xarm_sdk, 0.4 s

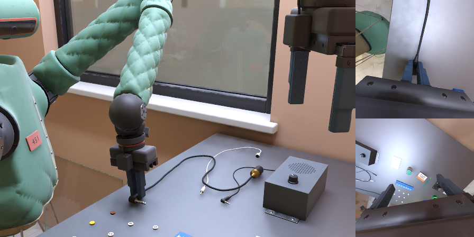R 683 -565 1239, 0 0 -100, 0 -100 0, 110. L 438 -186 916, 8 -6 -100, 82 -57 10, 12. Camera 471 -983 1361, 8 95 -30, 100 -8 0
right.set_servo_cartesian([683.0, -564.7, 1239.0, -179.9, 0.1, 0.0])
right.set_gripper_position(850)
left.set_servo_cartesian([438.0, -186.5, 916.4, 174.3, 0.0, 55.3])
left.set_gripper_position(92)

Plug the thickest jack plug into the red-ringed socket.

right.set_servo_cartesian([682.9, -564.7, 1239.0, -180.0, 0.0, 0.0])
left.set_servo_cartesian([444.8, -186.9, 941.6, 174.0, -0.3, 54.8])
left.set_gripper_position(2)
